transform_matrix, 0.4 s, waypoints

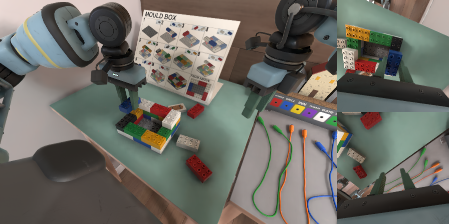R 551 41 129, -1 0 -100, 92 -39 -2, 41. L 401 347 93, -1 1 -100, -16 99 1, 31. Base. Head 38 43. Camera 208 50 371, 58 44 -69, 61 -79 0
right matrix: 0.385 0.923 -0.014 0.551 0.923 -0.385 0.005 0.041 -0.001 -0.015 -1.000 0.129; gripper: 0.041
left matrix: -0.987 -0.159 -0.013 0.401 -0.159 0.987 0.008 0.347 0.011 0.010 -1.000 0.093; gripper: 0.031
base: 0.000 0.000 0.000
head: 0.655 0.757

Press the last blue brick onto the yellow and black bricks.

right matrix: 0.386 0.923 -0.014 0.551 0.923 -0.386 0.005 0.041 -0.001 -0.015 -1.000 0.129
left matrix: -0.987 -0.159 -0.013 0.401 -0.159 0.987 0.006 0.348 0.012 0.008 -1.000 0.085; gripper: 0.000
head: 0.654 0.757
